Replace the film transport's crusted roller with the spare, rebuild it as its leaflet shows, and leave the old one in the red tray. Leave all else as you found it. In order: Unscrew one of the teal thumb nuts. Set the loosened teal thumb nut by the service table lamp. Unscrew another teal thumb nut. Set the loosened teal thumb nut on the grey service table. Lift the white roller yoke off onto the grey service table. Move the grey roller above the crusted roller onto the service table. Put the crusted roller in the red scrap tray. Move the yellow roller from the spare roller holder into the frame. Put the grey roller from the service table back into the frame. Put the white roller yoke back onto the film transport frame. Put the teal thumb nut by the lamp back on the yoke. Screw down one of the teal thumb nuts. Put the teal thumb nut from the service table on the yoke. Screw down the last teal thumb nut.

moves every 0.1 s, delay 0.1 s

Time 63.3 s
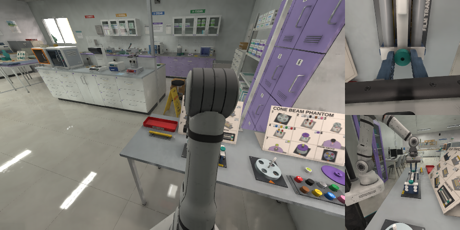C534 R526640381500600500500500400027e517525307

R500499500500443500500
R500499500500443500500
R500499500500444500500
R500499500500447500510
R500499500500466500508
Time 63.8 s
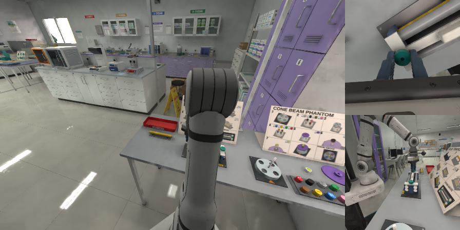C534 R526640381500600500586500449027e517526307

hold
hold
hold
hold
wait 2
R500500500500522500500
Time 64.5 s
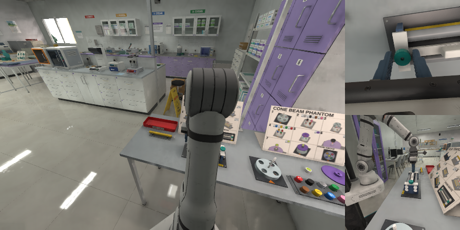C534 R526639381500600500594500467035e517526307

R500500500500545500500
R500500499500555500500
R500500499500556500500
R500500500500555500500
R500500501500555500500
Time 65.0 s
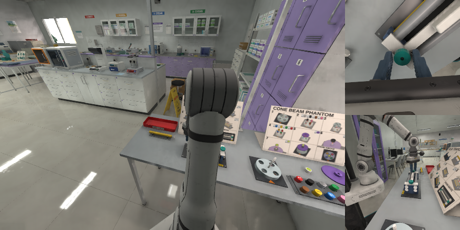C534 R526639381500600500539500408035e517525307

R500500500500556500500
R500500500500556500500
R500499500500555500500
R500499500500555500500
R500500500500555500500
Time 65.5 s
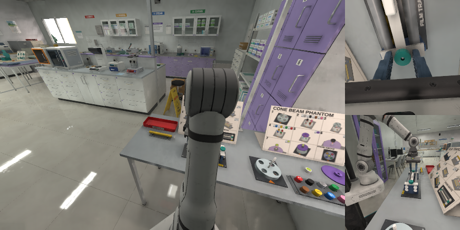C534 R526639381500600500442500419035e517525307

R500500500500555501500
R500500500500556501500
R500500500500556500500
R500500500500555500500
R500500500500555500500
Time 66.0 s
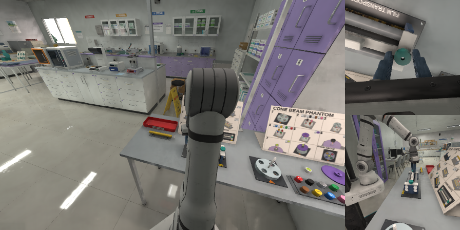C534 R526639381500600500400500498035e517525307

R500500500500556500500
R500500500500555501500
R500499500500555501500
R500499500500556500500
R500500500500556500500
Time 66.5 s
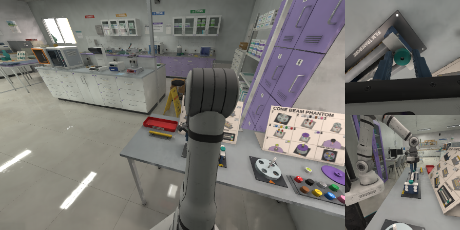C534 R526639381500600500455500589035e517525307

R500500500500555500500
R500500500500555500500
R500500500500555500500
R500500500500555500500
R500500500500556500500
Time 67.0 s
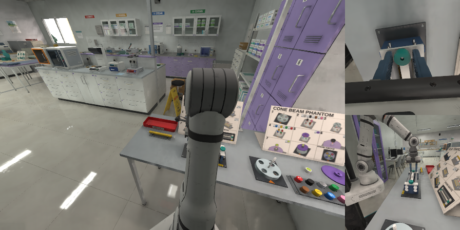C534 R526640381500600500552500585035e517526307

R500500500501556500500
R500500500501553500488
R500499499500538501500
R500499500500519501500
R500499500500487500500
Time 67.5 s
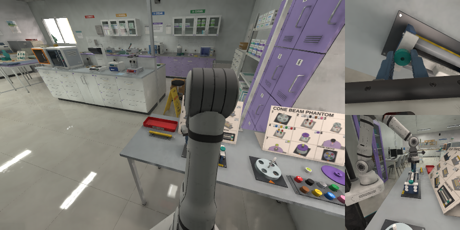C534 R526640381500600500599500516027e517525307

R500499500500459499500
R500499500500446499494
R500499500500443500500
R500499500500443500500
R500499500500443500500
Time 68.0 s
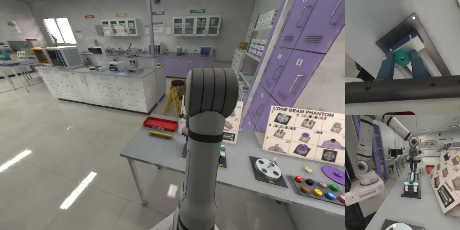C534 R526640381500600500558500582027e517525307

R500499500500444500500
R500499500500444500500
R500499500500443500500
R500499500501443500500
R500499500501444500500
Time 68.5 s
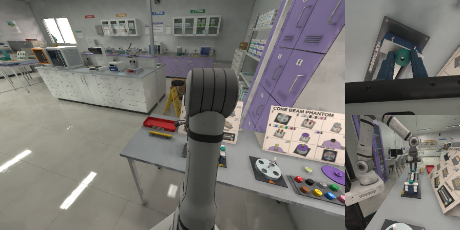C534 R526639381500600500458500591027e517525307

R500499500500444499500
R500499500500443499500
R500499500500443500500
R500499500500444500500
R500499500501444500500
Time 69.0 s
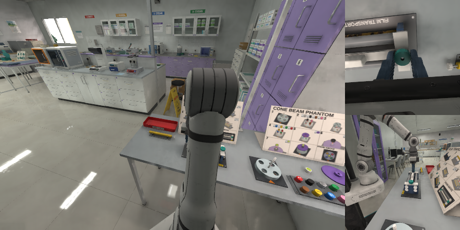C534 R526639381500600500400500510027e517525307

R500499500500443500500
R500499500500443499500
R500499500500443499500
R500499500500444500500
R500499500501444500500
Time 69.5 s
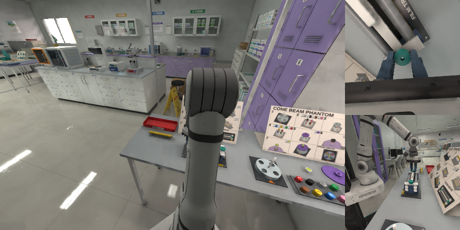C534 R526639381500600500442500419027e517525307

R500499500501443500500
R500499500500443499500
R500499500501444499500
R500499500501444500500
R500499500500443500500
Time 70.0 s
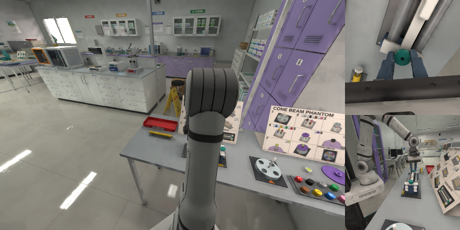C534 R526639381500600500531500405027e517525307

R500499500500443500500
R500499500500447500510
R500500500500467500508
R500500500500488500500
hold
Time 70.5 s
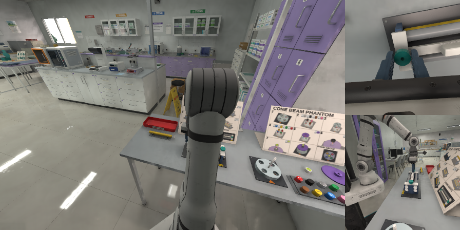C534 R526639381500600500594500467037e517525307

R500500500500500500500
hold
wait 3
R500499500500520500500
R500499500500541500500
R500500500500549500500
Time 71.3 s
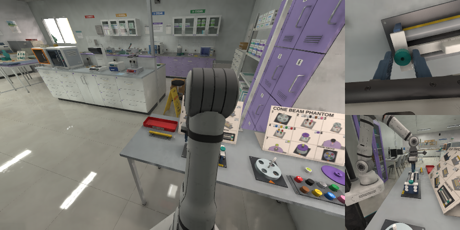C534 R526639381500600500581500442035e517525307

R500500500500549500500
R500500500500549500500
R500500500500549500500
R500500500500549500500
R500500500500549500500
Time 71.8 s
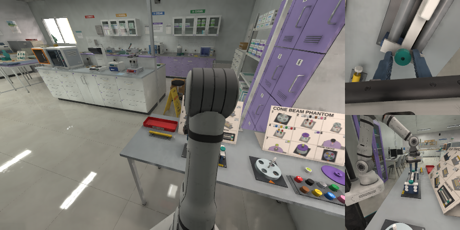C534 R526639381500600500504500400035e517525307

R500499500500550500500
R500499500500550501500
R500500500500549501500
R500500499500547500488
R500500500500535500500
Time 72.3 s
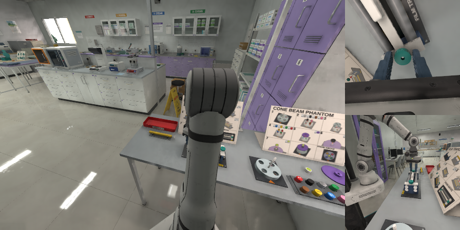C534 R526639381500600500424500435035e517525307

R500500500500518500500
R500500500500489500500
R500500500500462500500
R500500500500450500500
R500499500500448499494
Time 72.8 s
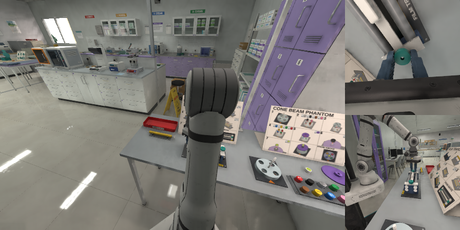C534 R526639381500600500446500416027e517525307

R501499500500448499500
R501499500500448500500
R501499500500448500500
R501498500500448499500
R501498500501448499500
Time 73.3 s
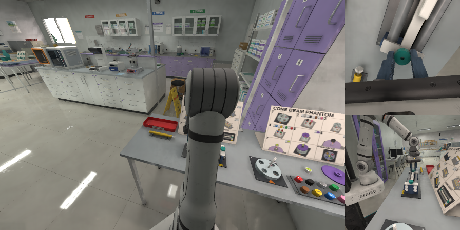C534 R526639381500600500529500404027e517525307

R501498500501448500500
R500498500500448500500
R500498500500452500500
R500499500500470500500
R500500500500489500500
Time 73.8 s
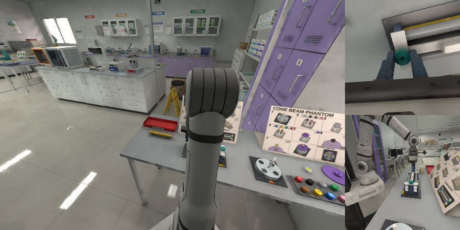C534 R526639381500600500594500466027e517525307

hold
hold
R500491500500501500500
R499483501500504500500
R496480503501516500500
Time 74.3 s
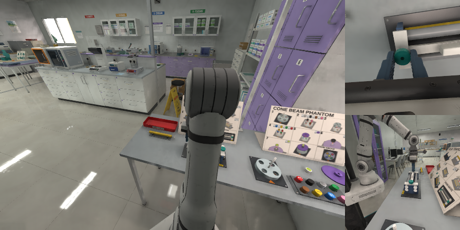C534 R526635381500600500594500465027e517525305

R492485506500529500500
R487496510500541500500
R485509512500549500500
R485516512500553501500
R486518511500554501500
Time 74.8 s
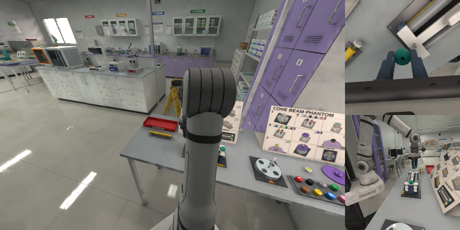C534 R520635386500600500544500410027e515526308

R488519510500554501500
R488520509500553500500
R489521509500553500500
R489521509500554501500
R490522508500553501500
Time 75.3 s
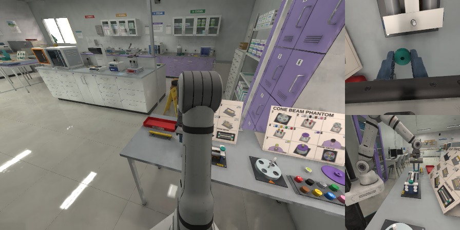C534 R513646391500600500449500414027e513530318

R490522507500549500500
R491522506500537500500
R493522506501524500500
R496519503501512500500
R499515501
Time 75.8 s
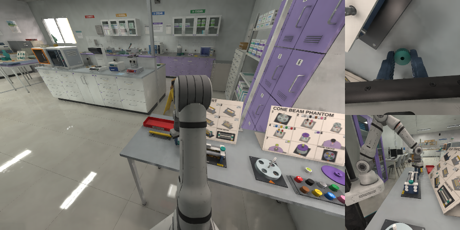C534 R509658394500600500410501457027e511535327

R500508500
hold
hold
R500500500
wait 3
R500500500500500500510
hold
hold
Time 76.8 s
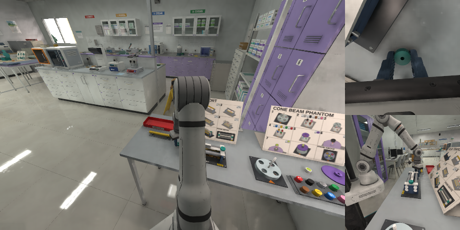C534 R509659395500600501410501457028e511535328

hold
hold
hold
R500497500500500500503
R500489500
R501479499500502500500
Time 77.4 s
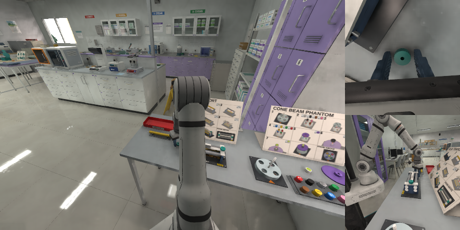C534 R509659395500600501410501457040e511535328

R502471498500505500500
R505468497500513501500
R510469496500527501500
R515471494499540500500
R519474492499547500500
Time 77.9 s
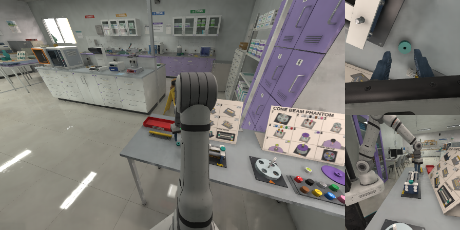C534 R512643393500600501401500486040e513529317

R523477490500551500500
R526480489500553500500
R527482488500553500500
R528485488500552501500
R529487488500552501500
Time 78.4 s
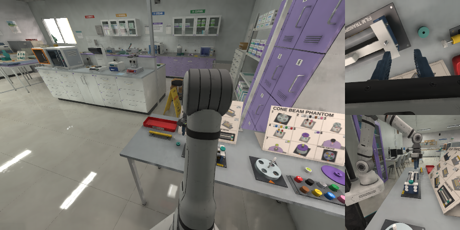C534 R524633388500600500424500565040e517526309

R530489487500553500500
R530491487499553500500
R531492487499552500500
R532493488500552500500
R531495487500553500500
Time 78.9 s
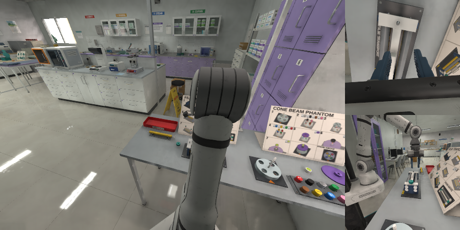C534 R541627381500600500521500598040e521524301

R531497486500553500500
R531498486500552500500
R532500487500552500500
R532502487499553500500
R531505487499552500500
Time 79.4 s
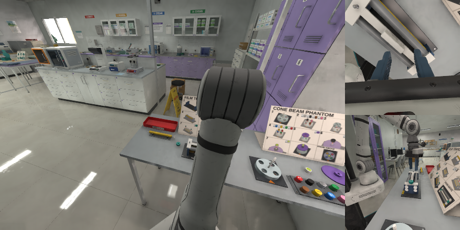C534 R556625374499600501589500546040e524524299

R530509487500548499500
R527514488500540499500
R522521491500528500500
R515525494500515500500
R507524497500506499500
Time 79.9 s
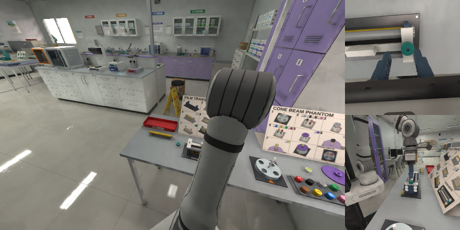C534 R572633368499600501594501467040e530525302

R501519499
R499511500
hold
R500499500
hold
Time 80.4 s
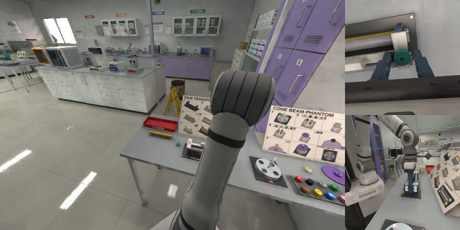C534 R573640367500600500594500465040e532526304

hold
R500500500500501500483
R500500500500502500500
R500500500500500500500
R500500500500495500500
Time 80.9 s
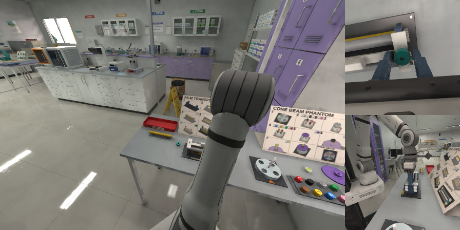C534 R573640367500600500593500464028e532526304

R500500500500476500500
R500500500500455500500
R500500500500445500500
R500500500500444499494
R500500500500443499500
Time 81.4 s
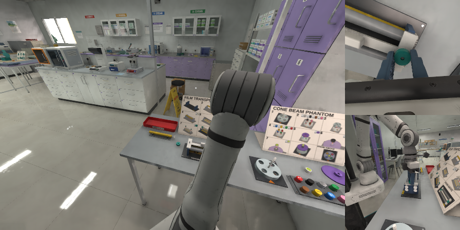C534 R573640367500600501596500528027e532526304

R500500500500443499500
R500500500500443499500
R500500500500444499500
R500500500500444499500
R500500500500443499500
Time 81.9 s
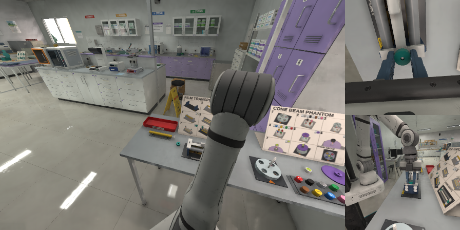C534 R573640367500600500514500599027e532526304

R500500500500443499500
R500500500500444500500
R500500500500444500500
R500500500500443499500
R500500500500443499500
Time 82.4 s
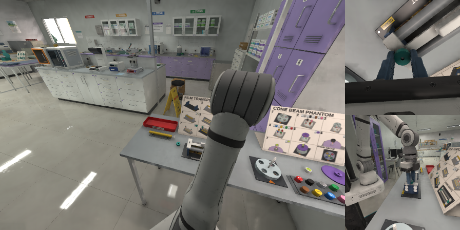C534 R573640367500600501421499562027e532526304

R500500500500443499500
R500500500499444499500
R500500500500444499500
R500500500500443499500
R500500500500443499500
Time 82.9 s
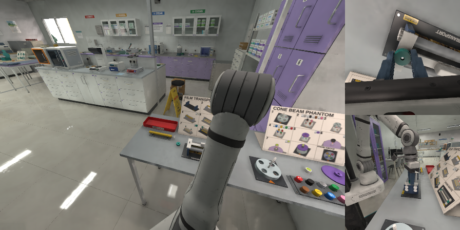C534 R573640367499600500407500463027e532526304

R500500500500443499500
R500500500500443499500
R500500500500444499500
R500500500500444499500
R500500500501443499500
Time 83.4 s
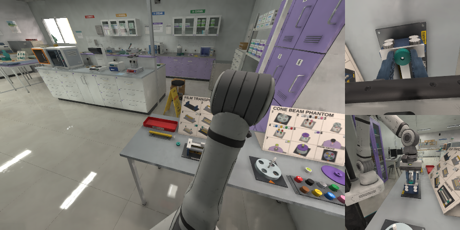C534 R573640367500600500485500401027e532526305

R500500500501443500500
R500500500500444500500
R500500500500448500510
R500500500500467500508
R500500500500487500500
